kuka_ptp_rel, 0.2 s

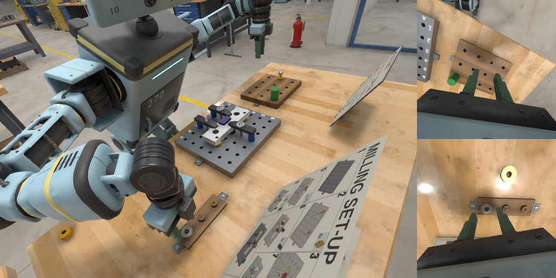R joints 116 71 -82 110 -90 94 -146, 467 -390 58, 1 0 -100, -7 100 0, 44. L joints 143 74 -91 125 -71 104 -126, 379 343 168, -1 0 -100, -2 100 0, 34. Torso joints 366. Base. Camera 691 -524 508, -46 60 -65, 85 50 -15

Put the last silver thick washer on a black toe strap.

R: PTP_REL {A1 -1.15, A2 0.16, A3 -0.38, A4 -0.12, A5 -0.55, A6 -1.35, A7 -0.29}
